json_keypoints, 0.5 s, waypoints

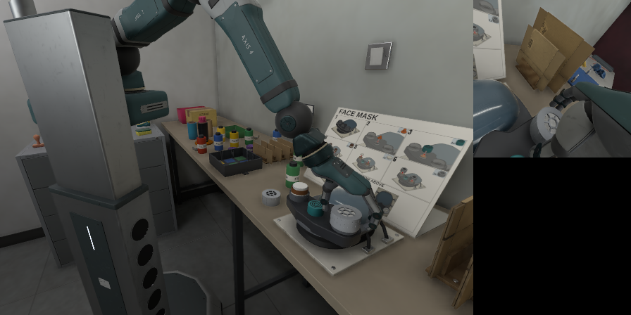R 1 -652 116, 15 -6 -99, -33 -94 1, 75, tips 15 1 124, 21 91 125, 4 91 125. Base. Camera -492 -613 420, 85 38 -36, 40 -92 -3
{"arm": {"points": [-16.8, -644.3, 233.9, 17.1, -607.0, 115.1, -14.4, -696.8, 116.0], "thumb": [14.9, 1.3, 123.9], "index": [21.5, 91.4, 125.3], "middle": [4.3, 91.5, 125.2]}, "base": [0.0, 0.0, 0.000]}

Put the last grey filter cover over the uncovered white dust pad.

{"arm": {"points": [-2.3, -612.6, 275.4, 36.9, -578.6, 157.4, 3.3, -666.6, 158.5], "thumb": [14.9, 2.3, 123.9], "index": [21.4, 91.4, 125.2], "middle": [4.4, 91.2, 125.2]}}
